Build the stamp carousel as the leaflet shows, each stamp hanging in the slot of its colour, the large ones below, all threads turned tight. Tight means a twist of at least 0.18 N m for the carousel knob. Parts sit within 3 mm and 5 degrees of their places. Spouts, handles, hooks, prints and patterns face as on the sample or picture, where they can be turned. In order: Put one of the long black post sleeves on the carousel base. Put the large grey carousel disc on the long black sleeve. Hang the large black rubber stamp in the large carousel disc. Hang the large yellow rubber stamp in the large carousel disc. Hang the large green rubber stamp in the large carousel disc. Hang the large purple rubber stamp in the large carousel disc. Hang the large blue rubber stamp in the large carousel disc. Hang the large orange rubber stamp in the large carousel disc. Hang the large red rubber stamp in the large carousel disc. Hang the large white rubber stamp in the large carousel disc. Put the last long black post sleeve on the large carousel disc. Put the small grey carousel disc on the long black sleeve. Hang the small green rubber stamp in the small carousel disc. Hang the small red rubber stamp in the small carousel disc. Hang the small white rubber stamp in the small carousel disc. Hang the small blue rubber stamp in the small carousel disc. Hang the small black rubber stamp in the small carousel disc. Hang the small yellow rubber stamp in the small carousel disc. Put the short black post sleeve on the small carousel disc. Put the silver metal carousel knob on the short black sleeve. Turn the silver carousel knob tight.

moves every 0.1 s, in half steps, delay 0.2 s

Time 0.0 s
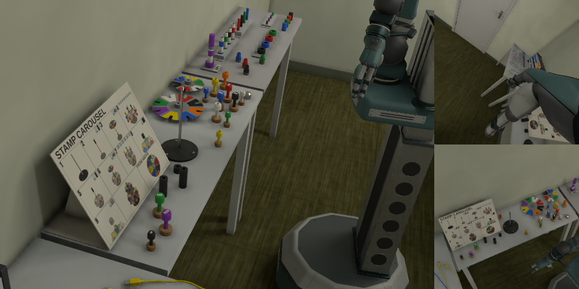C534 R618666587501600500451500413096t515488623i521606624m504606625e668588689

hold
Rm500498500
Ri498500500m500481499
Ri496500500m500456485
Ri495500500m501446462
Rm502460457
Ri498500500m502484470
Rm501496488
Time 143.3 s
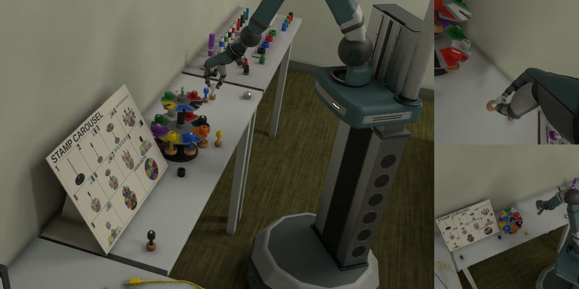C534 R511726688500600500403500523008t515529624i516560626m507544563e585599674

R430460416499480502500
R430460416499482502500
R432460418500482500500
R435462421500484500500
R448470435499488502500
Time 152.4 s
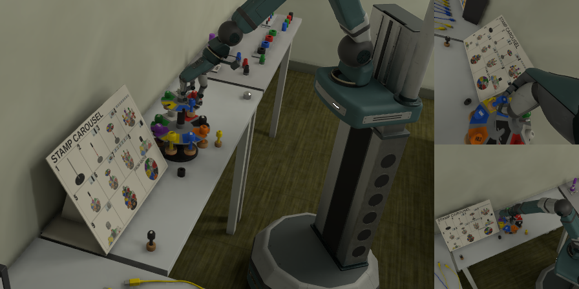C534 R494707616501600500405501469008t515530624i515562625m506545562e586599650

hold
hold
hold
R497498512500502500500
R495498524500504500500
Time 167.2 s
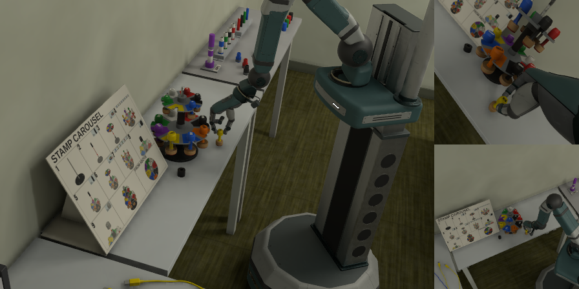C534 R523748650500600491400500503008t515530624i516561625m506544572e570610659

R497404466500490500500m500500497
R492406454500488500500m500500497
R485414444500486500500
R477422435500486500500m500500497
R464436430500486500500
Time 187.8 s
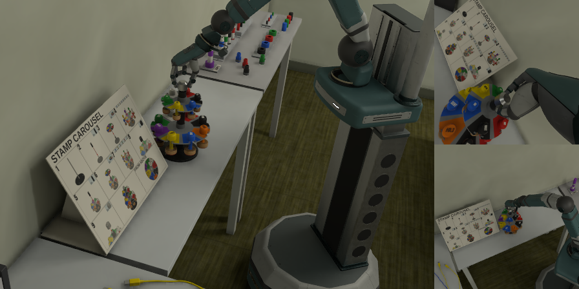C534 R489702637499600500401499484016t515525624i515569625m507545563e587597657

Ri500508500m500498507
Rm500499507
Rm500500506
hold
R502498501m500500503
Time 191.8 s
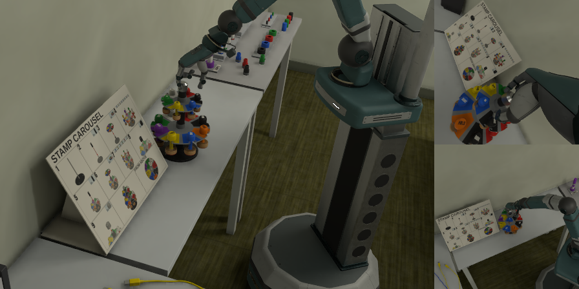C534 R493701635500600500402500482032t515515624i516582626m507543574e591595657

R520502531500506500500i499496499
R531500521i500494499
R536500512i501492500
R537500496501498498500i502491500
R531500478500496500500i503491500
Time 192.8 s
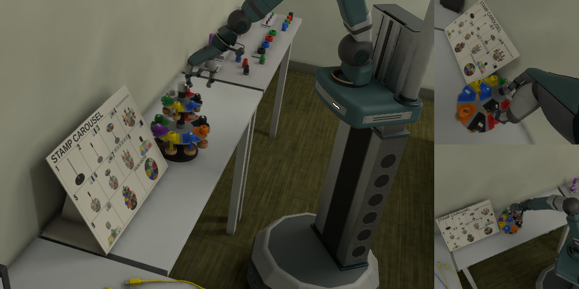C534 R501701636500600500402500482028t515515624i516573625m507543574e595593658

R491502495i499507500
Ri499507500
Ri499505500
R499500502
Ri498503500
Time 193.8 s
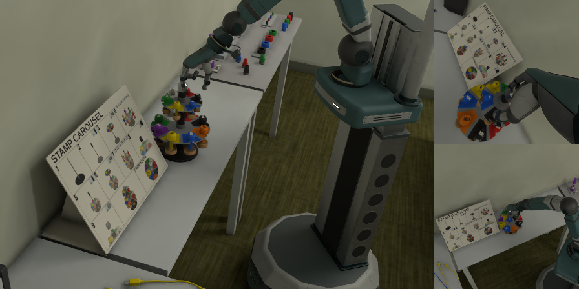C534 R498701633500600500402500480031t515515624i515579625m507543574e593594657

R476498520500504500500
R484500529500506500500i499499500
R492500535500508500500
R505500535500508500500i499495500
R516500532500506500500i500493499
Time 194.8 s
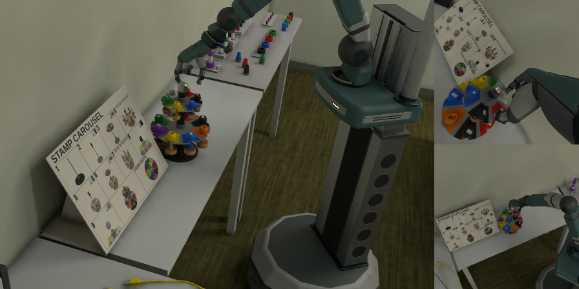C534 R492701643500600500401500487030t515515624i515576625m507543574e589596659

R524500453499490502500
R526498480
R513500512500502500500
R498500529501506498500
R497502534501508498500
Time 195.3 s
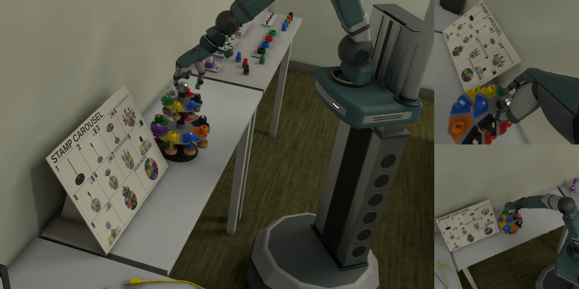C534 R493701634499600500402499481031t515515624i515579626m507543574e590595657

R507502533500506500500i500495499
R518502530500506500500i500493499
R507500527500506500500i500491499
R486500521i501489500
R474500490500498500500i501492500
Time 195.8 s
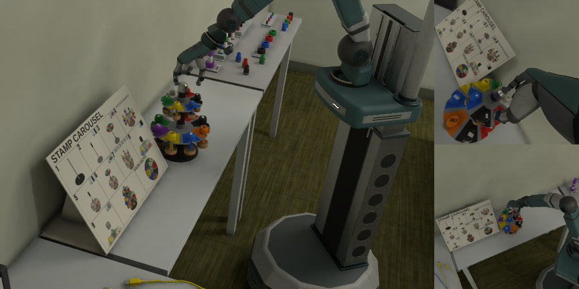C534 R494701641500600500401500486034t515515624i514584625m507543574e592595659

R472500459500492500500i501500500
R496500447500490500500i500503500
R524498453500490500500
R528498481
R511500512500502500500i500501500
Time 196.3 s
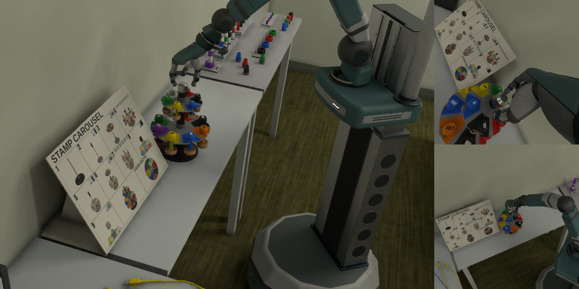C534 R490701635500600500402500482030t515515624i515577625m507543574e589596657

R498502529500506500500
R497502534500508500500i499498500
R507502533501508498500
R517502530501506498500i500493500
R507502527500504500500i501491500
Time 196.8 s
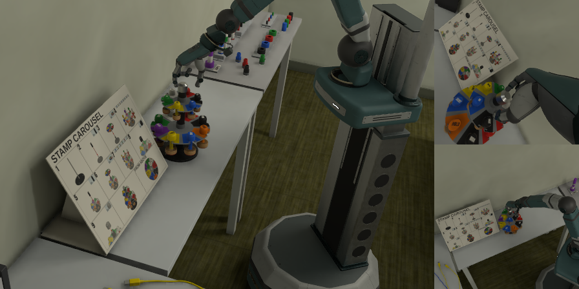C534 R492701639499600500401499484033t515515624i515584625m507543574e591595658

R488502521500504500500i502490500
R473500492501500498500i501491500
R472500461500492500500i500499500
R482500460500492500500i500503500
R493500479
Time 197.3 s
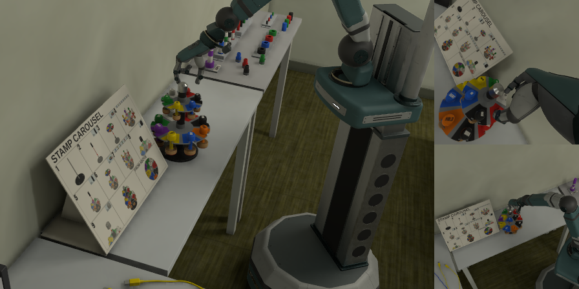C534 R490701641500600500401500486029t515515624i515574625m507543574e588596658

hold
hold
R518498482500496500500
R533498472500492500500
R526498489500496500500
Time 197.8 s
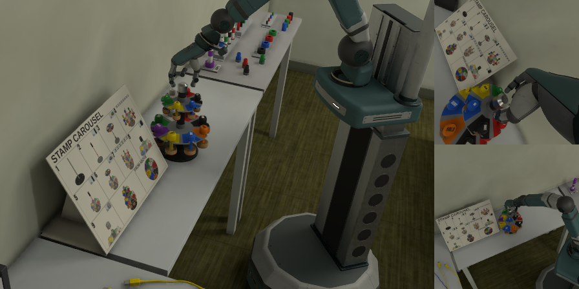C534 R489701637500600500401500483030t515515624i515578625m507543574e588597657

R508500515500504500500
R498502531500506500500
R498502535500508500500i499499500
R508502538i498497500
R514502537501506498500i498494500
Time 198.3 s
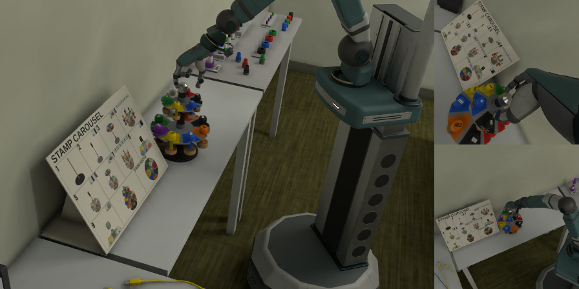C534 R493701636500600500402500483033t515515624i517582625m507543574e591595658

R501502532501506498500i498490500
R484500520i499487500
R472500488500498500500i500490499
R476500458500492500500i501499500
R503500447500490500500i501503500
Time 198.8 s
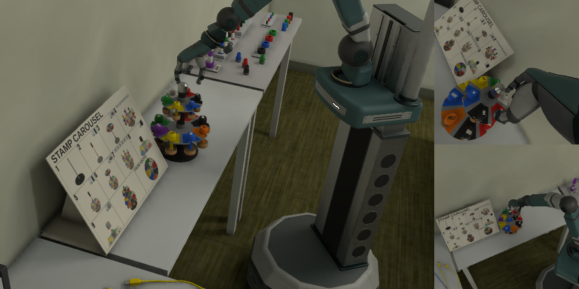C534 R492701643500600500401500487030t515515624i514576625m507543574e589596659

R526500458500492500500
R524498488i500502500
R508500515500502500500i500501500
R498502529500506500500
R498500535500508500500
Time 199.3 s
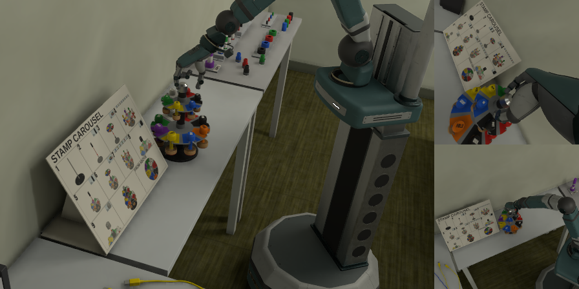C534 R493701634500600500402500481031t515515624i516579625m507543574e590595657

R508500540500508500500
R513502543500508500500i498495500
R502502538500508500500i498490500
R483500522i498487500
R473500486501498498500i499490499
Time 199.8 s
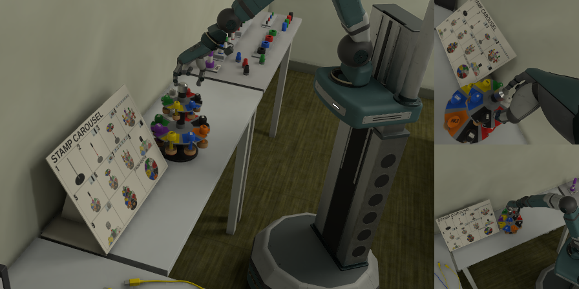C534 R494701641499600500401499486035t515515624i516586625m507543574e591595659

R475500456501492498500i500499500
R503500447500490500500i501503500
R526498458499490502500
R524498488499496502500i500502500
R508500515500502500500
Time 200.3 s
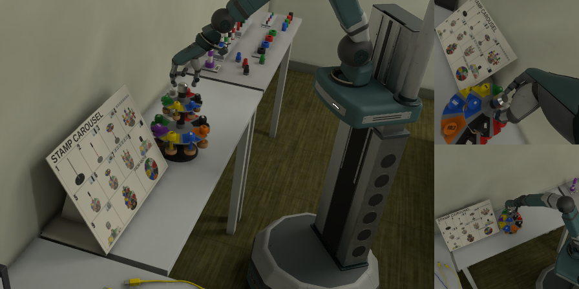C534 R491701635500600500402500482030t515515624i515577625m507543574e590596657

R498502531500506500500
R498502537500508500500
R508502538501508498500
R515502535501506498500i498494500
R501500527500506500500i498490500
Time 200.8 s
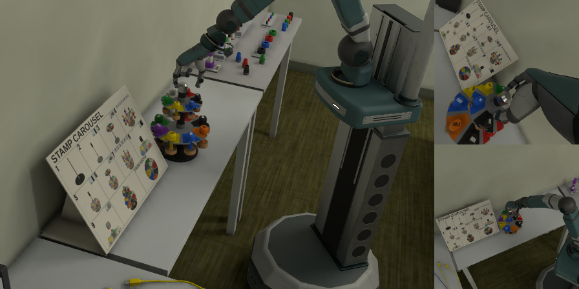C534 R493701638499600500401499484034t515515624i516585626m507543574e591595658

R480502513500504500500i499487499
R471510486500498500500i501490499
R475518464500494500500i501499500
R488514470500494500500i501503500
R497506487
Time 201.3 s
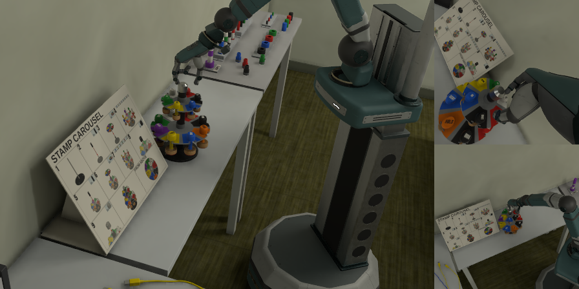C534 R490702640500600500401500485029t515515624i515574625m507543574e587597658

Ri500502500
hold
Rt501505500i500496500
hold
Rt500505500i500496500
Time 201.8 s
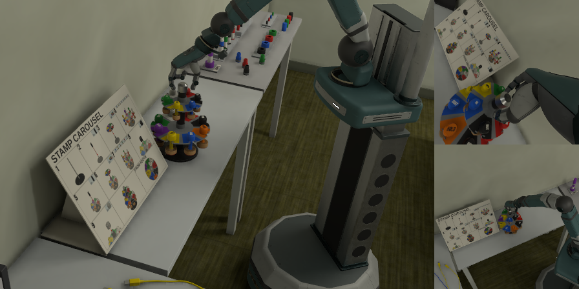C534 R489704637500600500401500483030t515515624i515578625m507543574e586598657

Rt500504500i500496500
Rt500504500
Rt500504500i500497500
Rt500504500i500497500
Rt500504500i500497500
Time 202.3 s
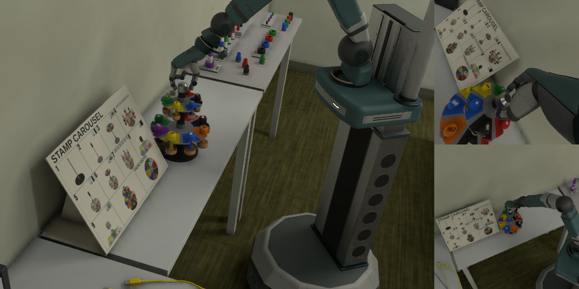C534 R489704637500600500401500483020t515522624i515571625m507543574e586598657

Rt500504500i500497500
Rt500504500i500501500
Rt500501500i500499500
Rt500504499i500495499m500500499
Rt500508498i501491498m500500497
Rt500510497i501490498
Rm500500497
Rm500500497
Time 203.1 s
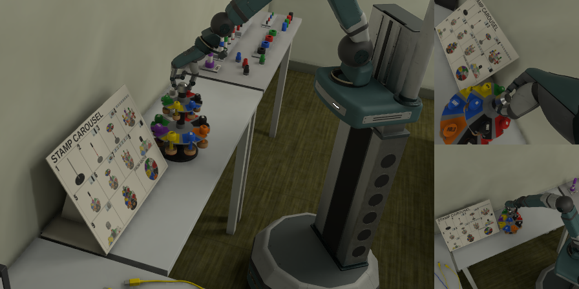C534 R489704637500600500401500483013t515528624i515568625m507543571e586598657

Rt501510498m500500497
Rm500500497
hold
Rm500500497
hold
Rm500500497
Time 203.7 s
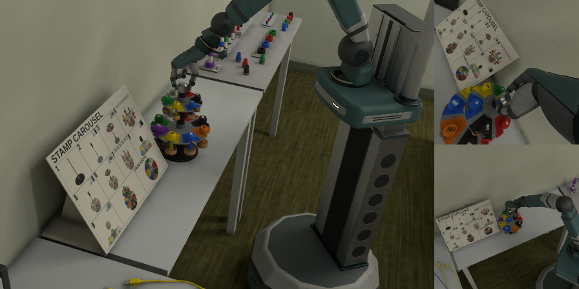C534 R489704637500600500401500483013t515528624i515568625m507543567e586598657

hold
hold
Rm500501499
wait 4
Rt501505499i501495499m500500501
Rt500496500i500504500m500500502
Rt498495500i502505500m500500503
Rt492498500i507503500m500500503
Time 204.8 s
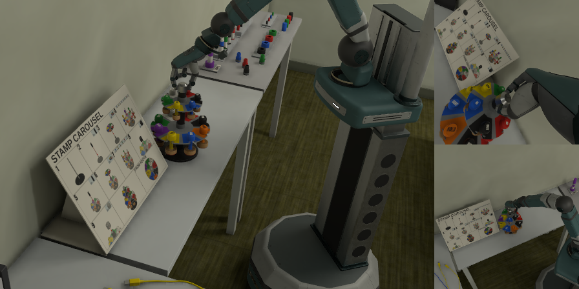C534 R489704637500600500401500483015t515527624i515569625m507544564e586598657

Rt486503500i513498500
Rt484507500i515493500m500500502
Rt489508500i510492500
Rt498509500i502491499m500500502
Rt506512499i495489498
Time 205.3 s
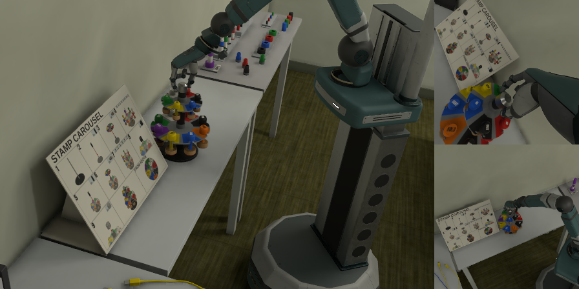C534 R489704637500600500401500483011t498529625i532566625m507544568e586598657

Rt510513499i493488497
Rt511508500i495492498
Ri495493498
Rt511507498i494493497m500500501
Rt513507498i493493497
Rt515507498i493494497
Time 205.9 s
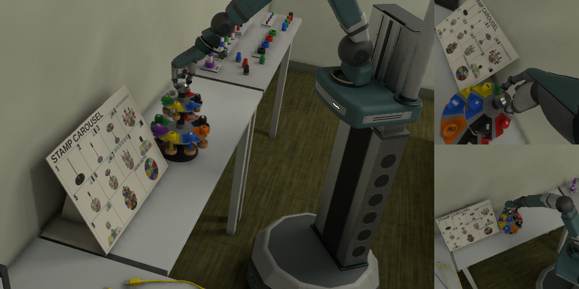C534 R489703637500600500401500483005t500533625i529562625m507544569e586598657

Rt516508498i493494497
Rt517509498i493493498
Rt517510498i494492498
Rt517511498
Rt514498501i496504500
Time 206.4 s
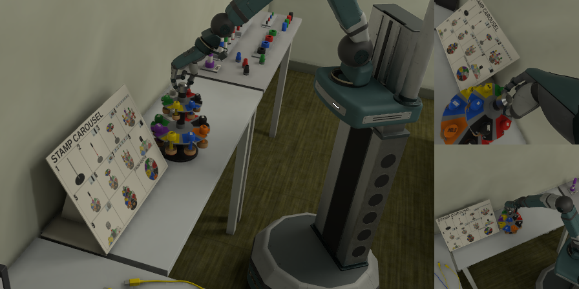C534 R489704636500600500401500483010t503529623i519565625m507544570e586598657

Rt513496501i496507500
Rt511496500i497507500
Rt498498500i503503500
R499500504t488501500i511499500
Rt483506500i516494500
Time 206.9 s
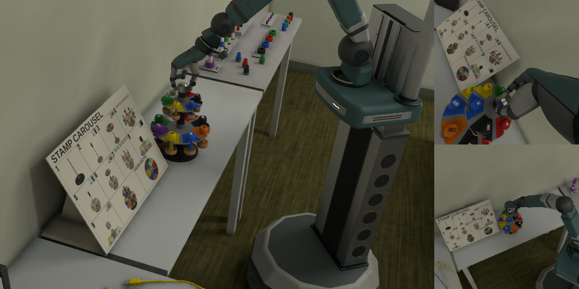C534 R489703636500600500401500483019t516524624i514572625m507544570e586598657

Rt485508500i515492500
Rt494509499i507491499
Rt503511499i498490498
Rt509512499i493488497
Rt511509500
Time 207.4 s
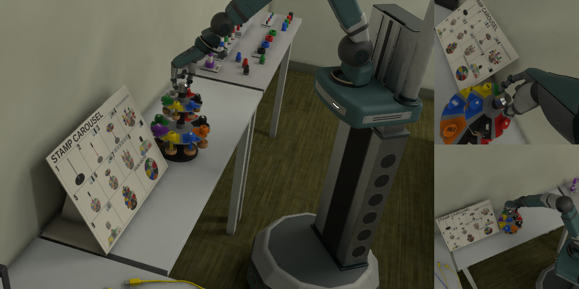C534 R489703637500600500401500483006t498532624i533563625m507544570e586598657

Ri494492498
Rt511508499i494493497
Rt512508498i493493497
Rt514508498i493493497
Rt515508498i492493497
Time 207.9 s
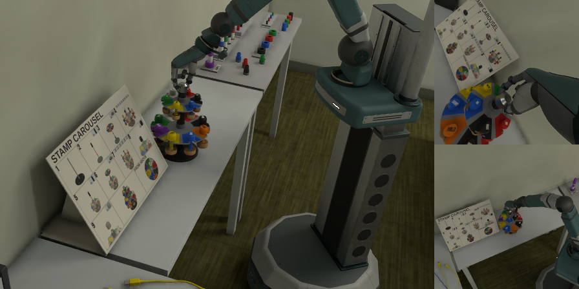C534 R489704637500600500401500483006t500532624i528563625m507544570e586598657

Rt517509498i492493497
Rt518509498i493492498
Rt518510498
Rt515510498
Rt513506499i498497499
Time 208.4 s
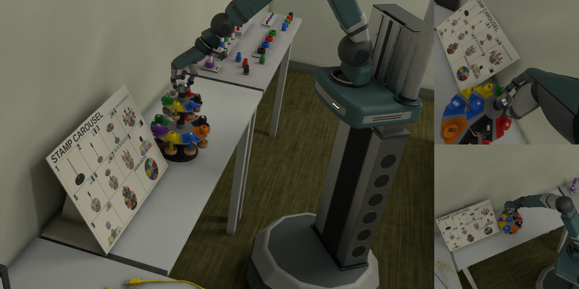C534 R489704636500600500402500483011t504528623i518565625m507544570e586598657

Rt513498501i497504500
Rt513495501i496508500
hold
Rt502498500i499503500
hold
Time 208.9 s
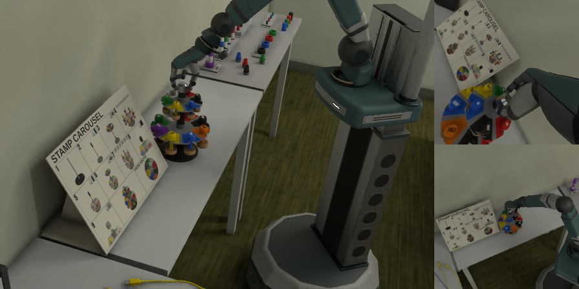C534 R489703636500600500401500483019t516524624i514572625m507544570e586598657

Rt499500500i501500500
Rt499500500i500499500
Rt499499500i500499500m500500502
Ri500499500m499499504
Rt500497500i501501500
R500486500t500487500i501512500m500500502
R500466500
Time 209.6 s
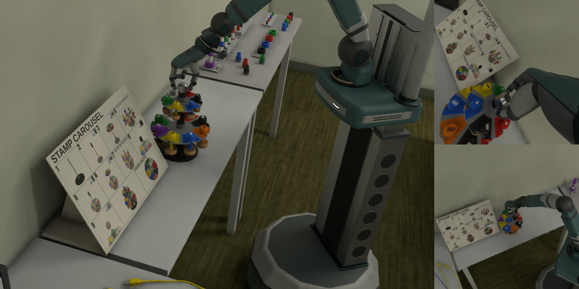C534 R489703637500600500401500483020t516522624i515572625m506543573e586598657

R501448502
R504440507500502500500
R511444526500504500500
R522454548500508500500
R530466564501512498500
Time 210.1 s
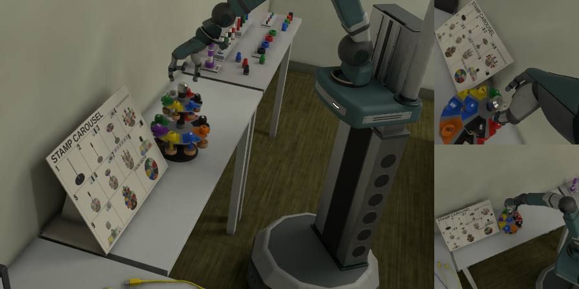C534 R489693638500600500401500484039t515510624i515584625m507543574e593594659

R531476573501514498500
R529484566500514500500
R523488552500512500500
R514492533
hold
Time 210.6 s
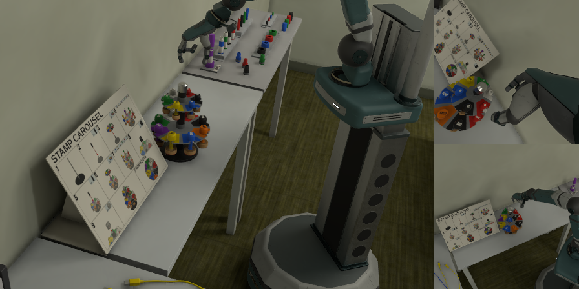C534 R497685653499600500400499495039t515510624i515584625m507543574e603590663

hold
hold
hold
hold
hold
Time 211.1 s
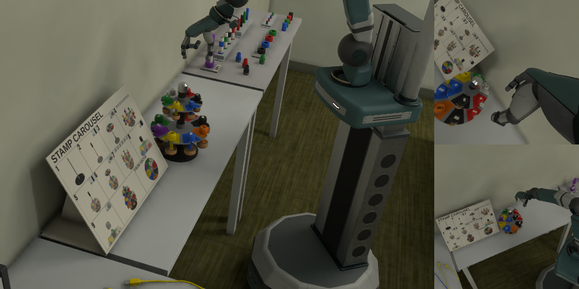C534 R498685656500600500400500497039t515510624i515584625m507543574e604590663

hold
hold
hold
hold
hold
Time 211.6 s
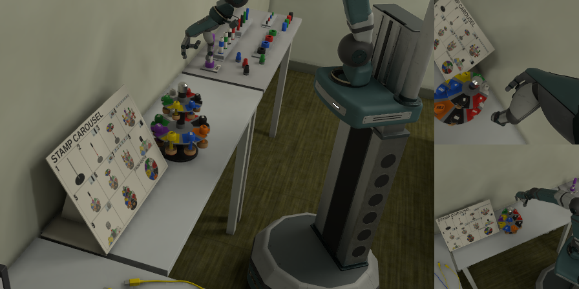C534 R498685656500600500400500497039t515510624i515584625m507543574e604590663

done
